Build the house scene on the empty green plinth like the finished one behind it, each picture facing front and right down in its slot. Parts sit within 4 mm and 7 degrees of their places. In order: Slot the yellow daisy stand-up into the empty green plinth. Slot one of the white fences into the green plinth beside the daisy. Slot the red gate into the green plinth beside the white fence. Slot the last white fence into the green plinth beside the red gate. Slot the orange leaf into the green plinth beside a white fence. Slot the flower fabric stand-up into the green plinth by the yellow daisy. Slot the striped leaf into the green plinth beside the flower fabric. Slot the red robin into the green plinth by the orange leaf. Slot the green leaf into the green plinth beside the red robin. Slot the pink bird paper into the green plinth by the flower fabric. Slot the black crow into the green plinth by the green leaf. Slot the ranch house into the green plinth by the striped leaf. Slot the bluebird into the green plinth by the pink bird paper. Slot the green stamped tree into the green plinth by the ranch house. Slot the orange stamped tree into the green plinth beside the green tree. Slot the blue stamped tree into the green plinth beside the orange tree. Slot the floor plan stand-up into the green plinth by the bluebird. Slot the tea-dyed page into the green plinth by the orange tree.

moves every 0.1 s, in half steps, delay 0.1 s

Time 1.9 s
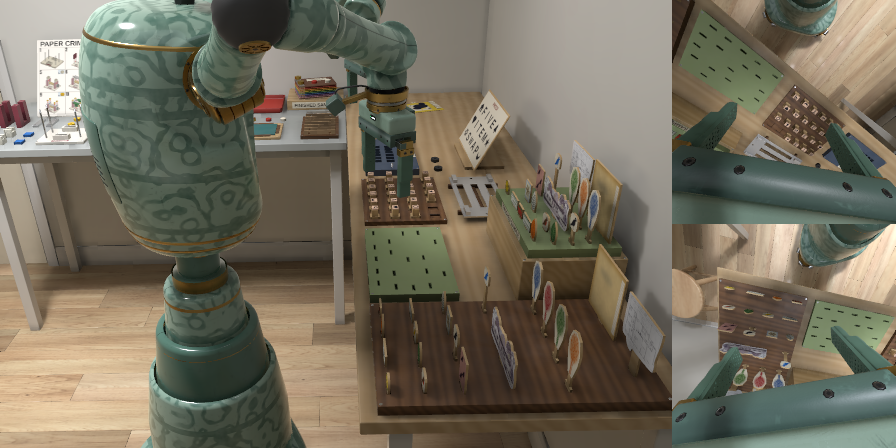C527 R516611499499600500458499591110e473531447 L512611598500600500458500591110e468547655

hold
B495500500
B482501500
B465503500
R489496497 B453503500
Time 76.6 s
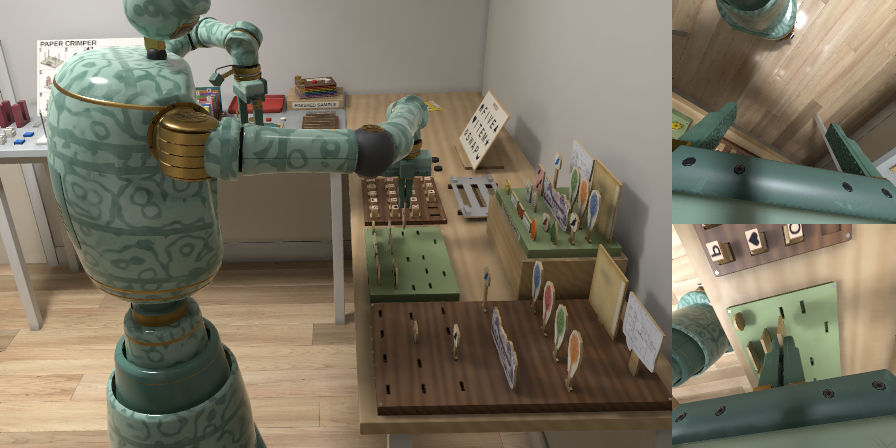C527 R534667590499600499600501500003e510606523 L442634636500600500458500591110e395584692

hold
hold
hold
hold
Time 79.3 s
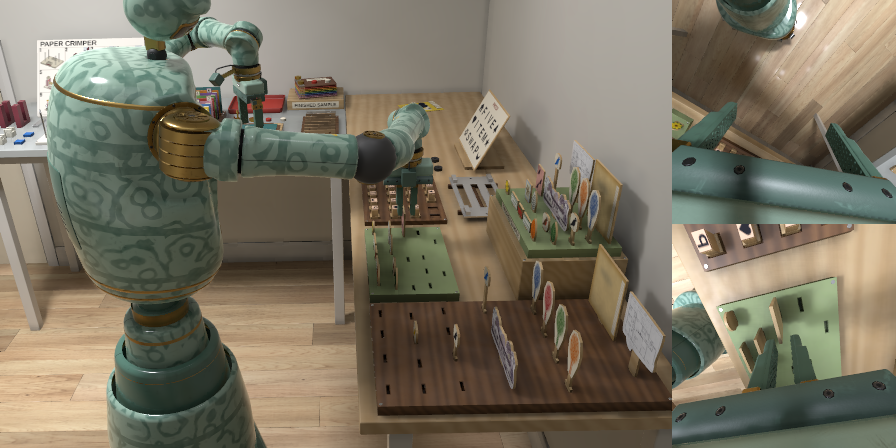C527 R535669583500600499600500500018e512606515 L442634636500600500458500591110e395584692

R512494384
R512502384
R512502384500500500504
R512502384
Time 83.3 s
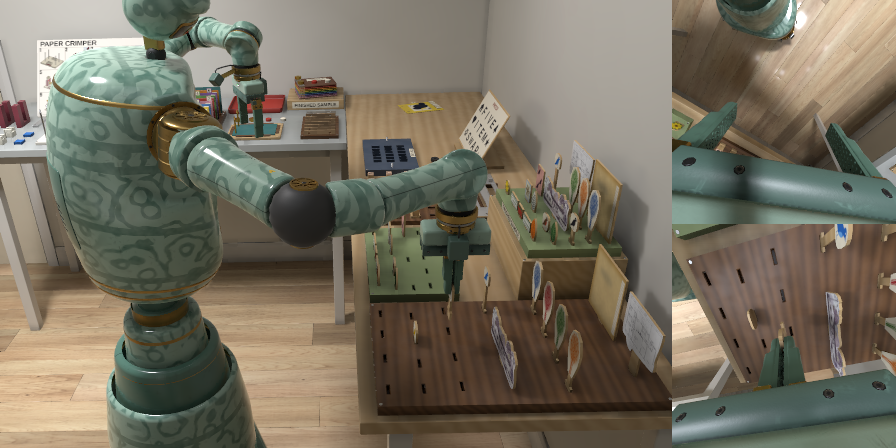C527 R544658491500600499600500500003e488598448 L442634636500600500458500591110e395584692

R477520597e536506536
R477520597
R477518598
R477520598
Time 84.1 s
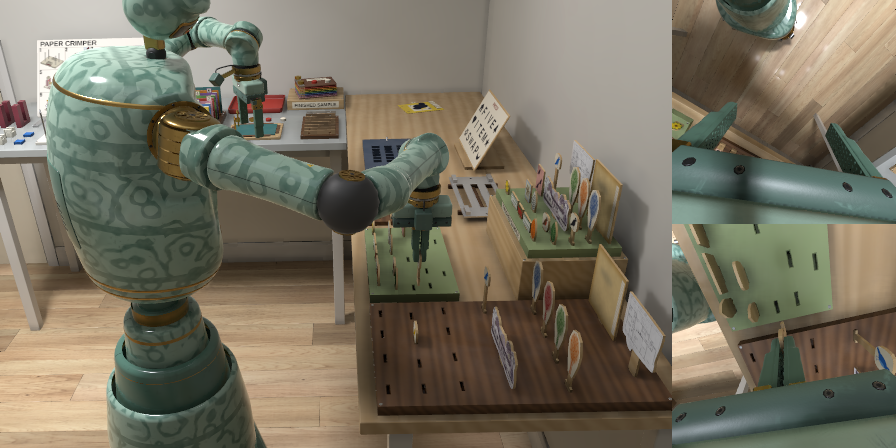C527 R535667529499600499600501500003e502604467 L442634636500600500458500591110e395584692

hold
hold
hold
hold
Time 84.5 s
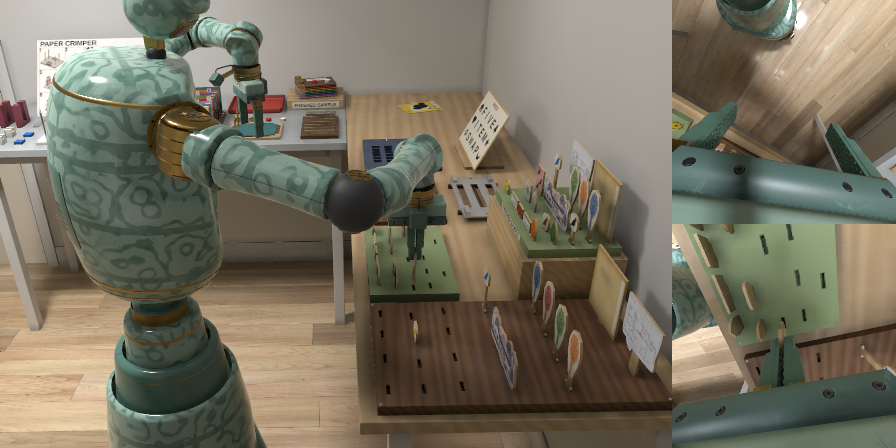C527 R534669533499600499600501500003e503605468 L442634636500600500458500591110e395584692

hold
hold
R500500498
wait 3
R500514500
R500528500
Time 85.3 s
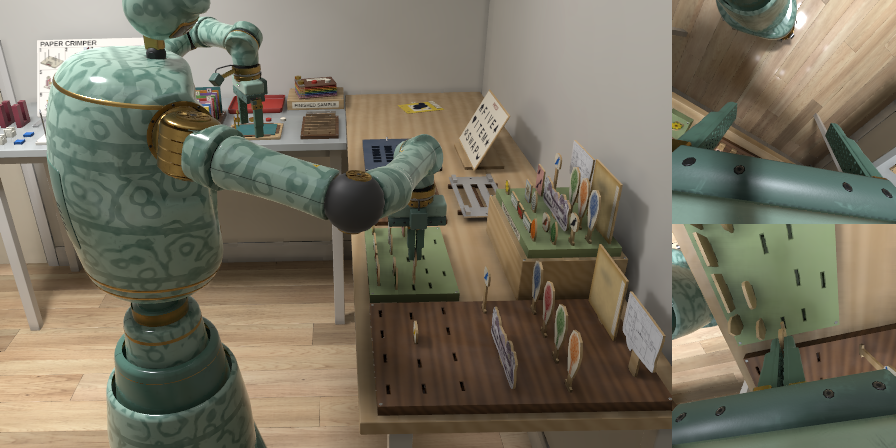C527 R534669532499600499600501500003e503605468 L442634636500600500458500591110e395584692

R500528500
R500520500
R500516500
R498522499
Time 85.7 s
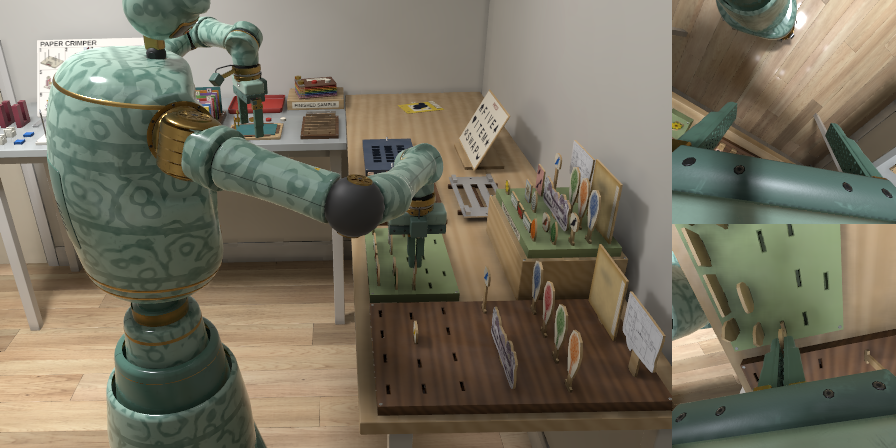C527 R534673533499600499600501500003e503607468 L442634636500600500458500591110e395584692

R500514500
hold
hold
hold
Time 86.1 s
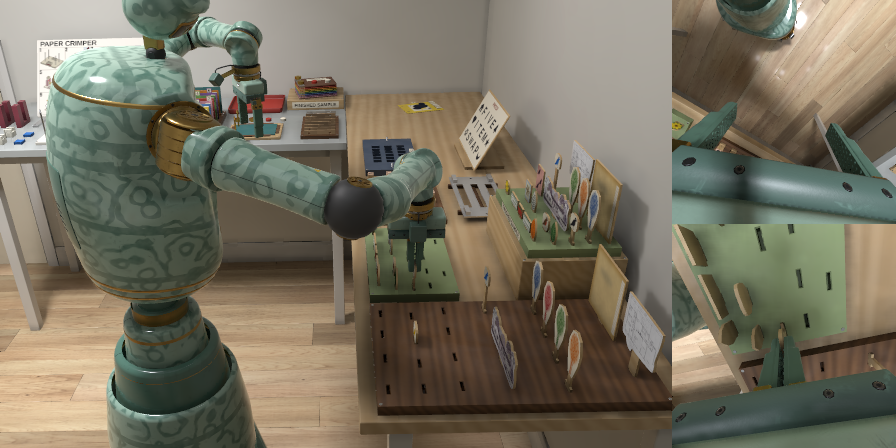C527 R534676533500600499600500500003e503608469 L441634636500600500458500591110e395584692

R500504498500500500515
hold
hold
hold
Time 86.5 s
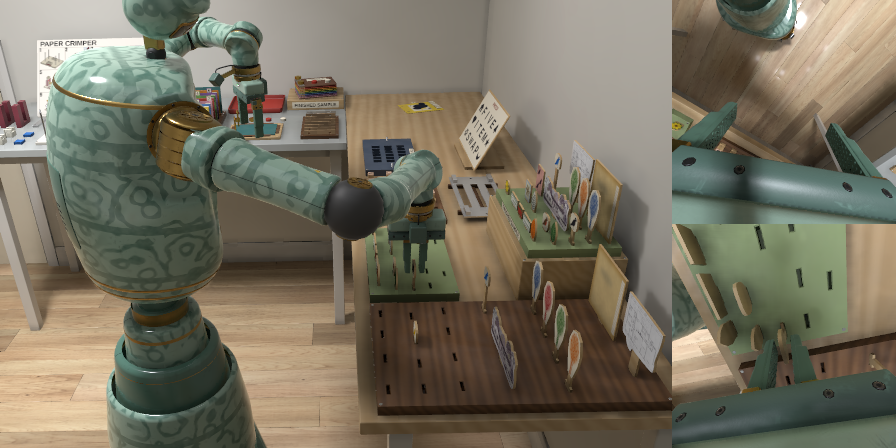C527 R534676532499600499600501500018e503608469 L442634636500600500458500591110e395584692

R498494500
R498474499
R493450489
R481442466
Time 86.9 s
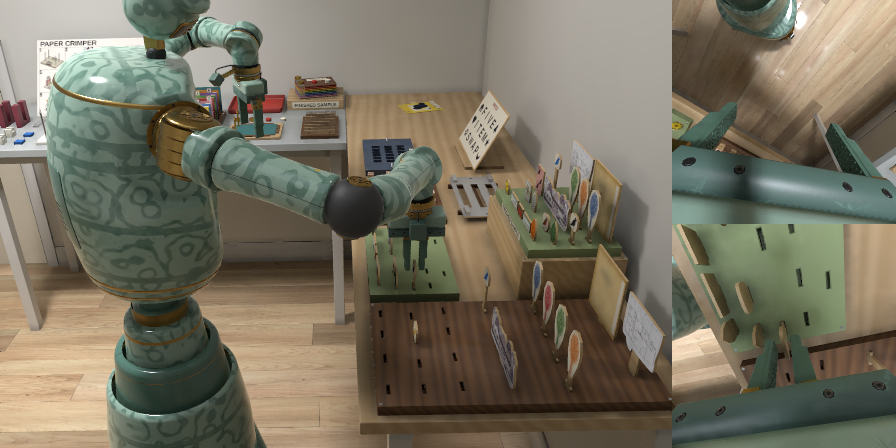C527 R534673532500600499600500500018e503607468 L442634636500600500458500591110e395584692

R467450442500500500508
R454468425
R450482416
R447492412500500502500
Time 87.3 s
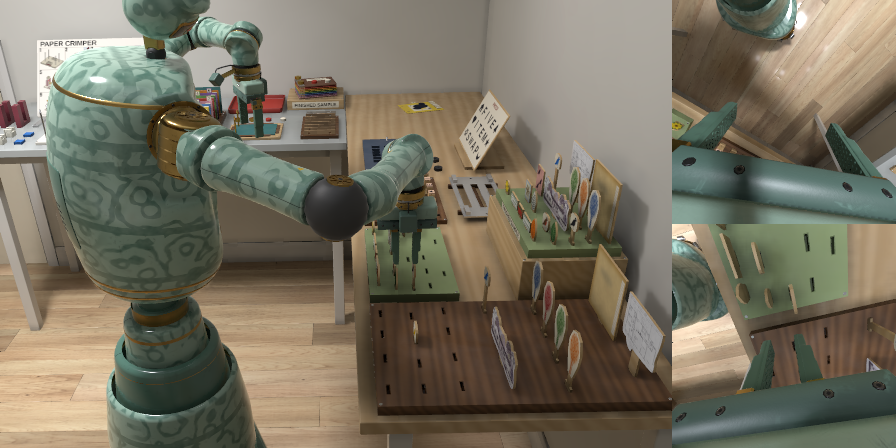C527 R526664517500600500600500500026e493601453 L442634636500600500458500591110e395584692

R451494420
R461496434
R472498453
R485500475
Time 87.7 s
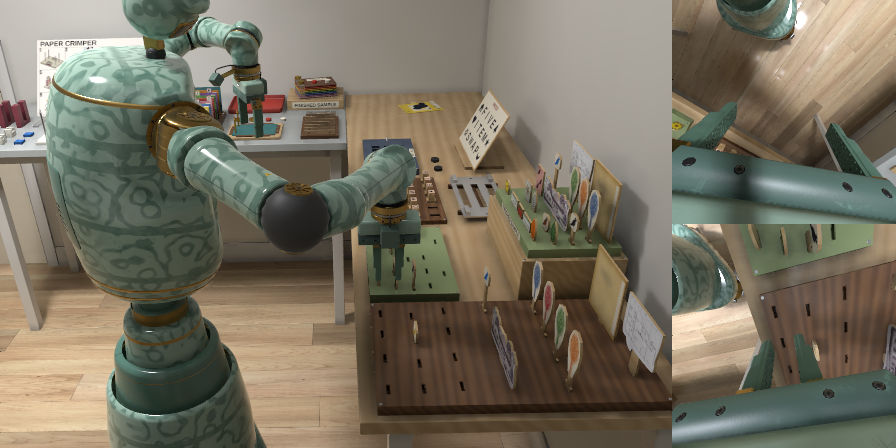C527 R517663504500600500600500501026e480598442 L442634636500600500458500591110e395584692

hold
hold
hold
hold
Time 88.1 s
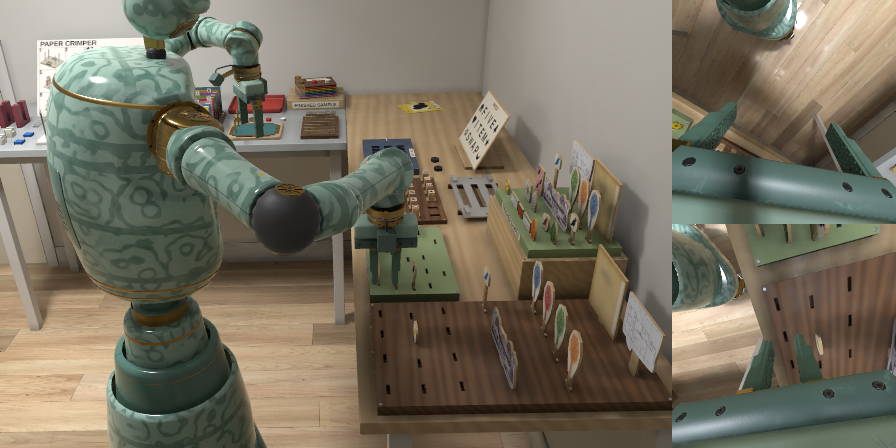C527 R517663503499600500600501500026e480598441 L442634636500600500458500591110e395584692

B503496500
B507490500
B512482500
R503502497 B517475500
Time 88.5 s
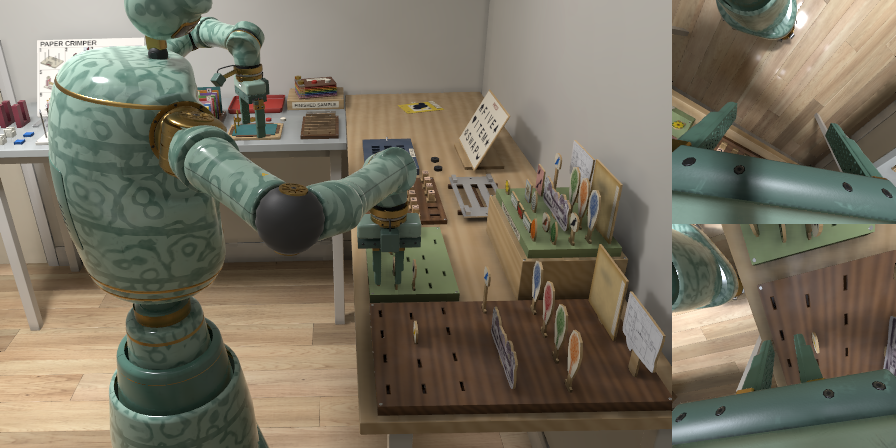C527 R520663500499600500600501500026e484598439 L445634634500600500458500591110e399584689

B521468500
B525464499
B527460499
B529458499
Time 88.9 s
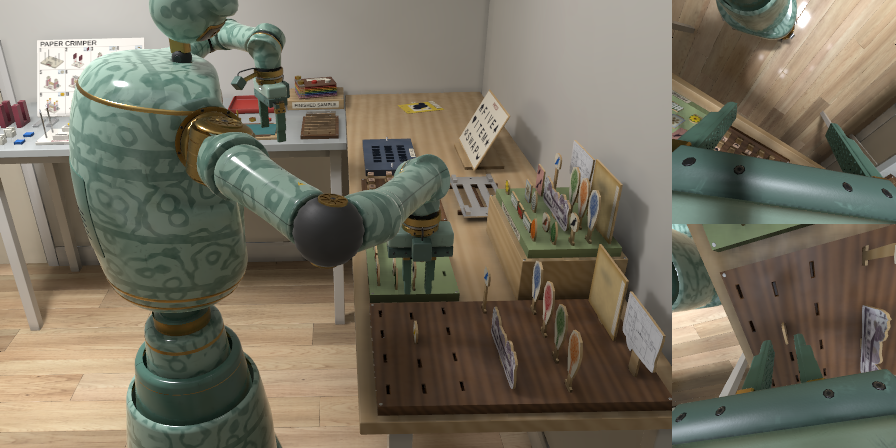C527 R533663492499600500600501500026e494598432 L458634626500600500458500591110e410584683

B529457500
B528459500
B528460500
B525463500
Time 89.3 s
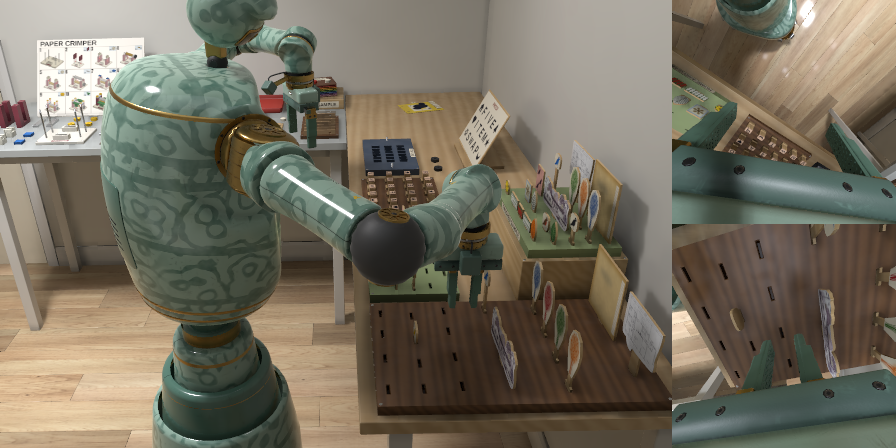C527 R554663480499600500600501500026e516598419 L479634614500600500458500591110e433584669

B522468499
B518474499
B513480500
B508487500
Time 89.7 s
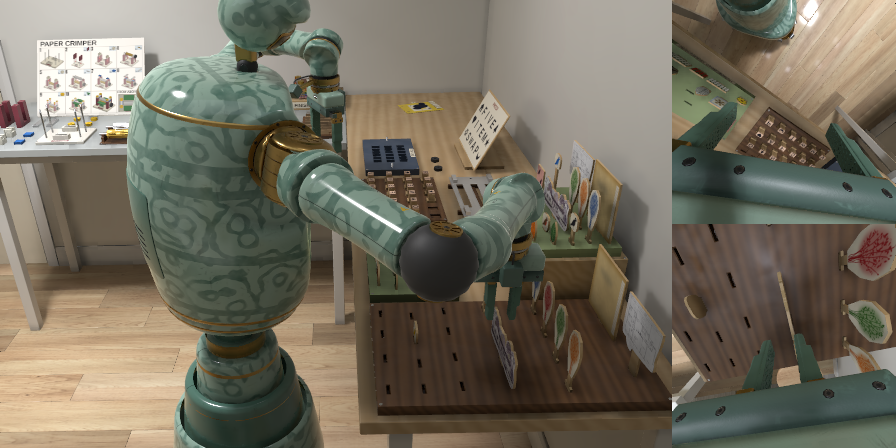C527 R566663473499600500600501500026e528598412 L491634607499600500458500591110e445584662

hold
hold
hold
hold
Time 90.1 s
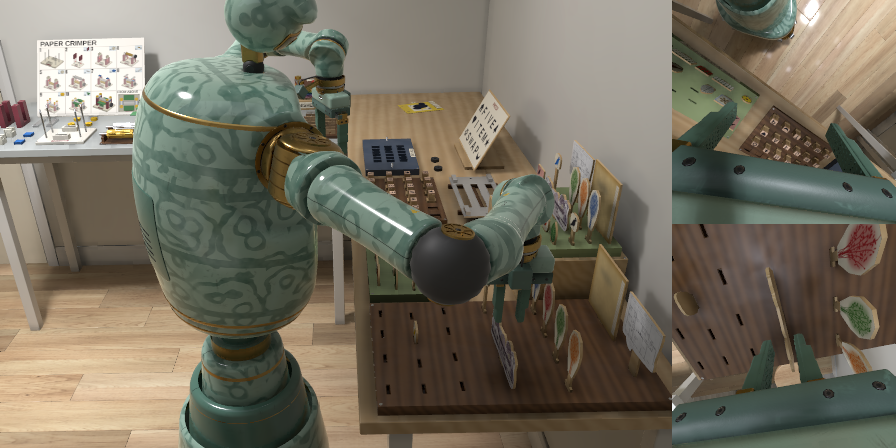C527 R567663472499600500600501500026e529598411 L492634606500600500458500591110e446584661

hold
hold
hold
hold
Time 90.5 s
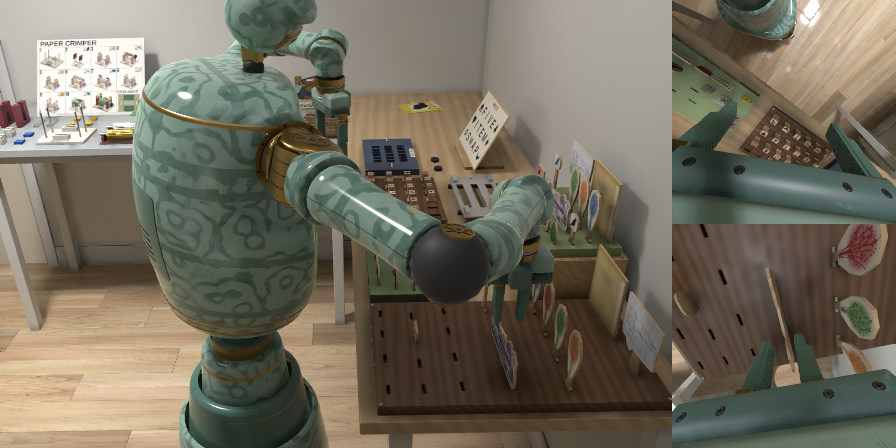C527 R567663472499600500600501500026e529598411 L492634606500600500458500591110e446584661

R500528500
R502558501
R500566502
R500554500502498500500
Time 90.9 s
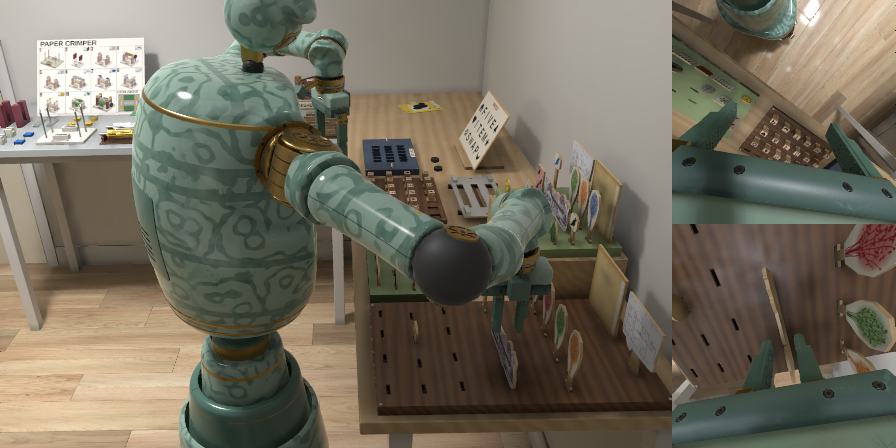C527 R567671472499600500600501500026e530599411 L492634606500600500458500591110e446584661

R500530500
hold
hold
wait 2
R498500500
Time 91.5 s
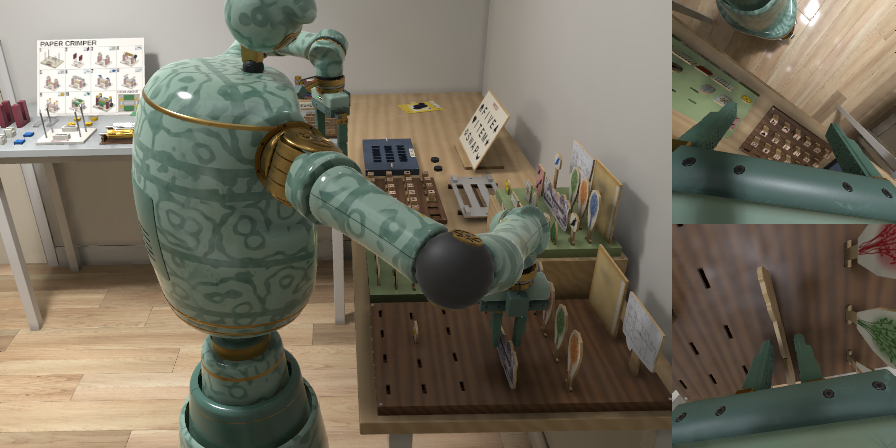C527 R567676472499600501600501501026e531601412 L492634606500600500458500591110e446584661

R497500503500500500474
R497500503
hold
hold
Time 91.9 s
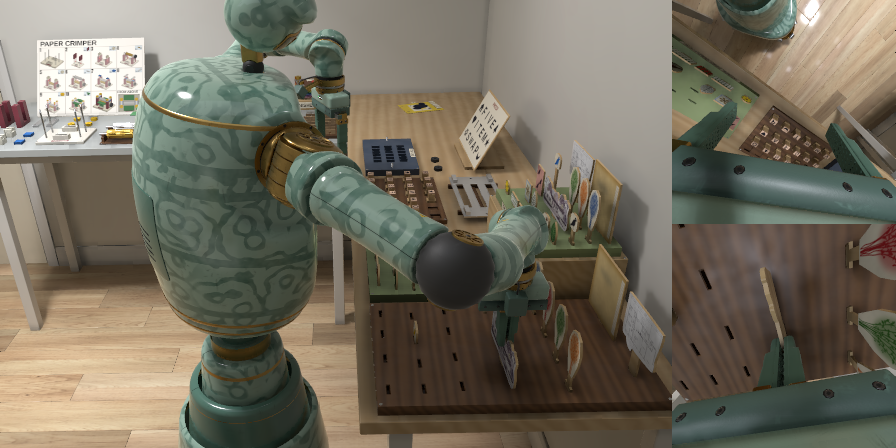C527 R567676473499600501600501501003e531601412 L492634606500600500458500591110e446584661

R498494500
R498470500
R499438502
R496412509
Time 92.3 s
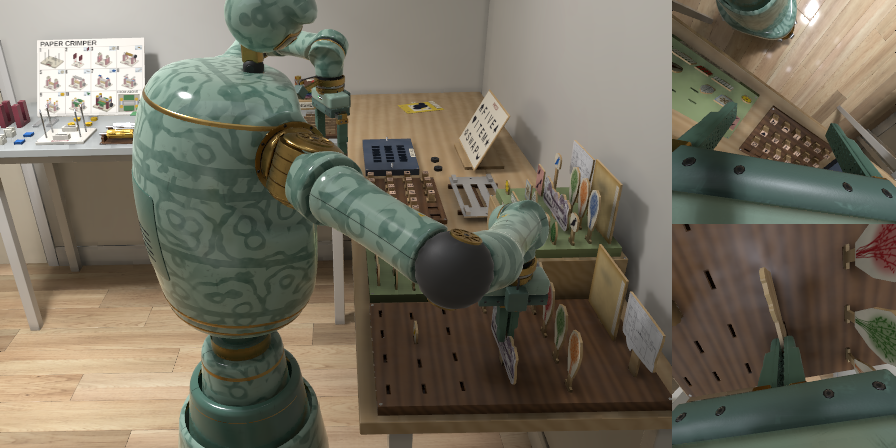C527 R567670473500600501600500501004e530599412 L492634606500600500458500591110e446584661

R490404525
R479426555
R468454585
R462474603
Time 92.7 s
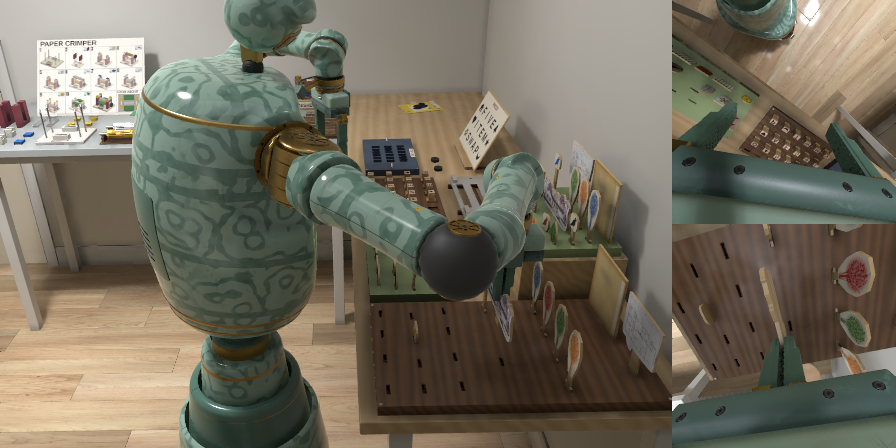C527 R563655483500600500600500501004e536598416 L492634606500600500458500591110e446584661

R460480609e572508572
R459482607e571504583
R459484605
R459484607
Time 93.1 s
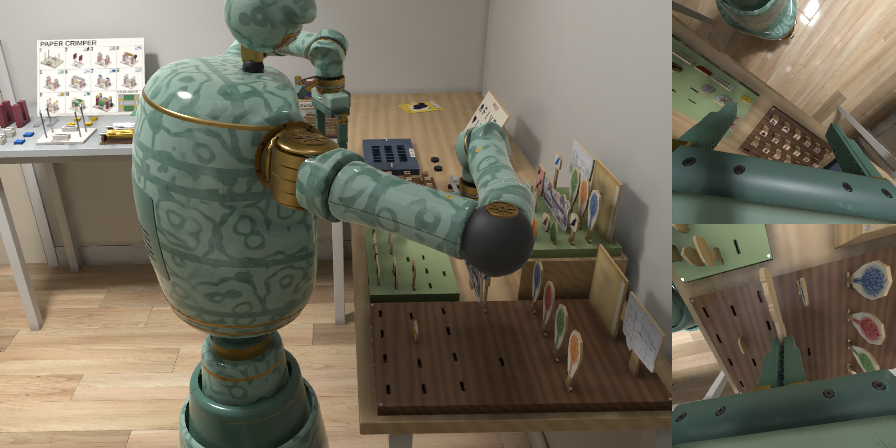C527 R554651505500600500600500501004e551600433 L492634606500600500458500591110e446584661

R461484607
R461484605
R461484605
R461484605502500501500
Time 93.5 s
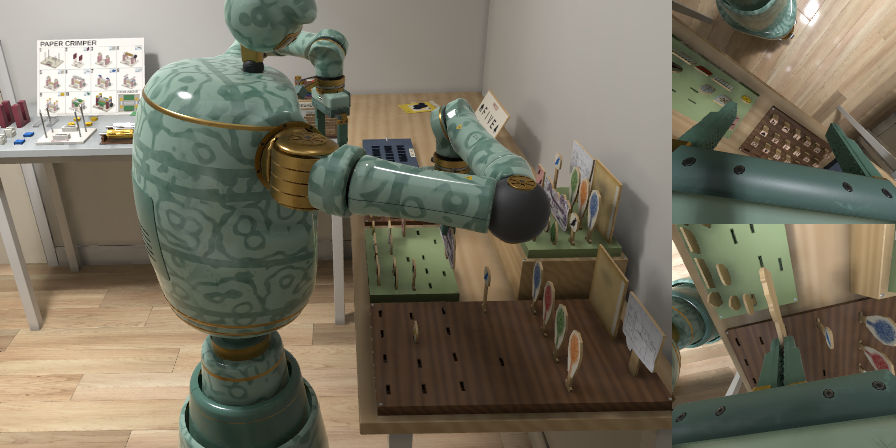C527 R547649525500600500600500501004e559601451 L492634606500600500458500591110e446584661

R461484605
R459484607
R460492603
R464520594
